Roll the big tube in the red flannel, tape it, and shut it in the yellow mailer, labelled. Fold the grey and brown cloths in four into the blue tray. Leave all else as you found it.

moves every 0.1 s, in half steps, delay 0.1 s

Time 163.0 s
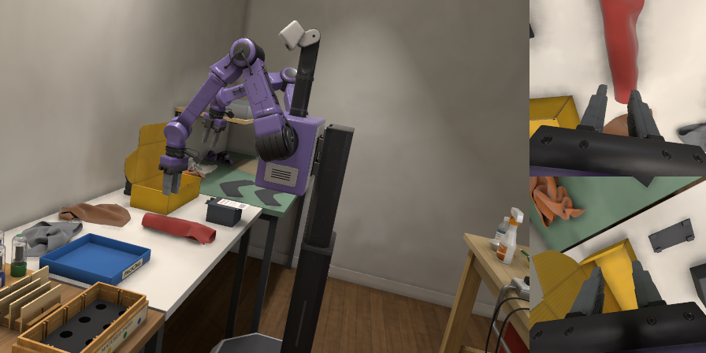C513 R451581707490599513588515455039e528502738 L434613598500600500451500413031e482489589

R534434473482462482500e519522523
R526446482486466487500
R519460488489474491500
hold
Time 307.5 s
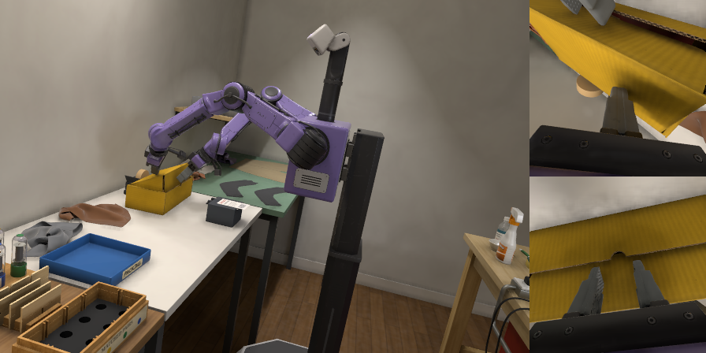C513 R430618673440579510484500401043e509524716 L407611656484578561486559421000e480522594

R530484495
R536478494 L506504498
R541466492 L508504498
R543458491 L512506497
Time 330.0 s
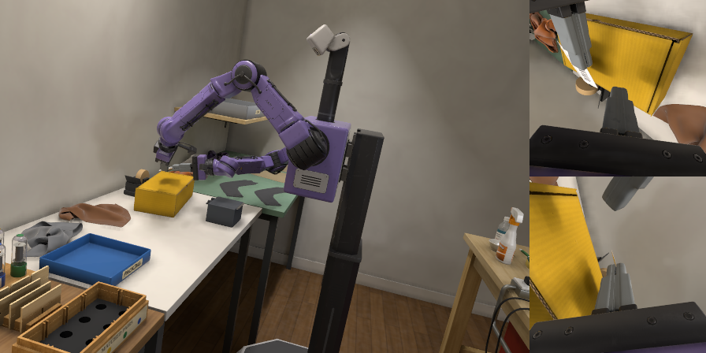C513 R423605660402519510481402502000e526593722 L418602640485578561486559420000e486505583

hold
hold
hold
hold
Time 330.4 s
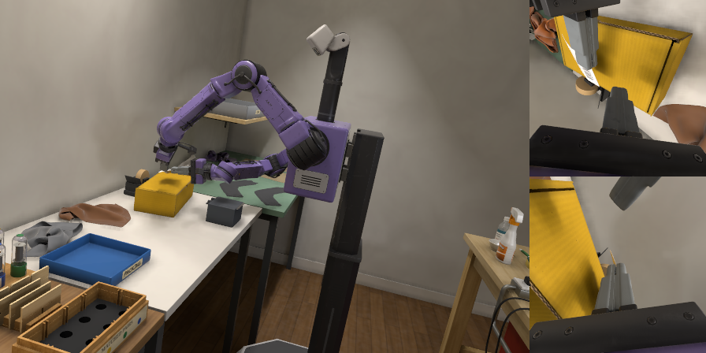C513 R423607660403515517485401502000e525596718 L418602640485578561486559420000e486505583

R500504500
R500508500
R499512502
R497516505501500502500
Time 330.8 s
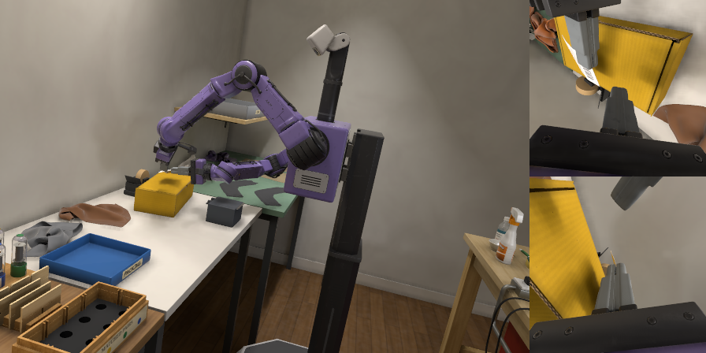C513 R423607660403515517485401502000e525596718 L418602640485578561486559420000e486505583

R497520505
R497522505
R497522503501500502500
R496520501
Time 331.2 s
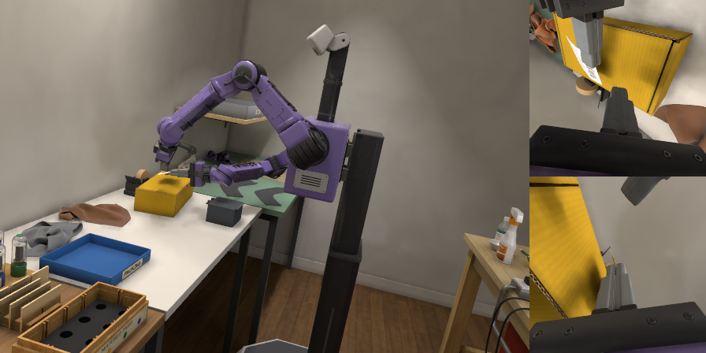C513 R422610660403515518486401502000e526597718 L418602640485578561486559420000e486505583

R498520499501500502500
R499520496
R499522496501500502500
R499522496
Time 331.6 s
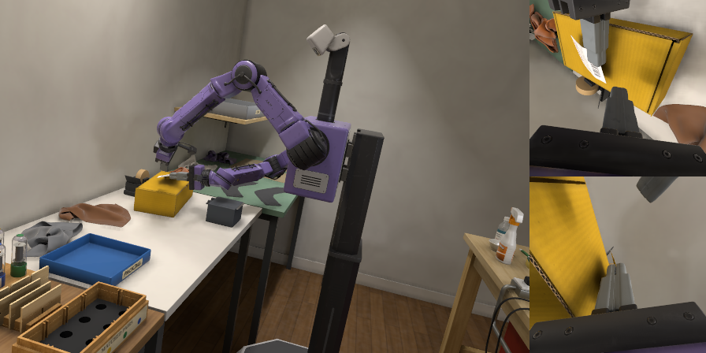C513 R422613660403514518486401502000e526597717 L418602640485578561486559420000e486505583

R499522496
R499520496e505512488
R501518496e505512490
R501514496
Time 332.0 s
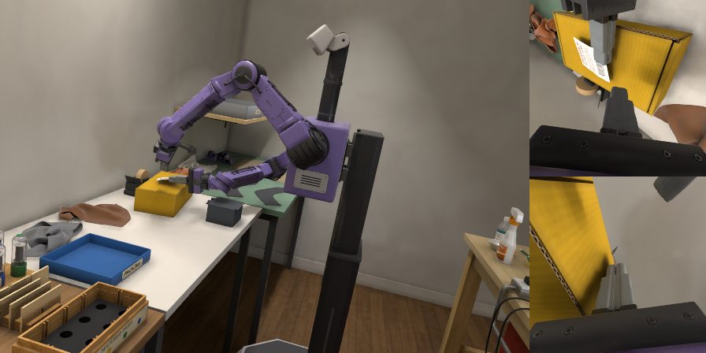C513 R421617660402513518487401502000e526599715 L418602640485578561486559420000e486505583

R501510498
hold
hold
hold
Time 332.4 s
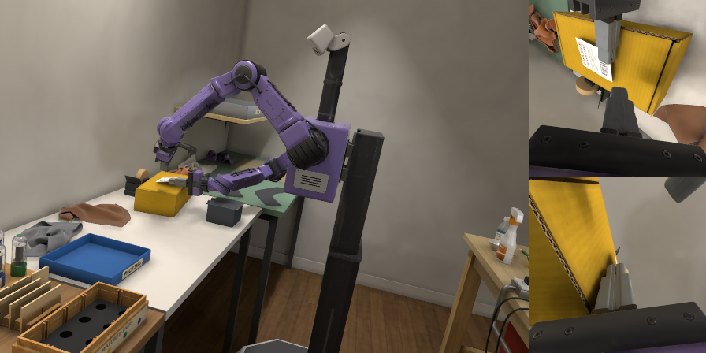C513 R421618659402513518487401502000e527600715 L418602640485578561486559420000e486505583

hold
R500496500
R500490500500500500513
R500488500
R500488500
